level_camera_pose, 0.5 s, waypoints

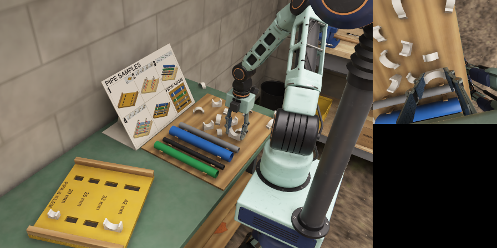R 220 889 1108, 0 100 0, 82 0 -57, 53. Base. Camera 943, 1 61 79, 100 -2 0
R555722527500600500582500443053 B500500500

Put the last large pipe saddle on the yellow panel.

R535711513500600500586500450044
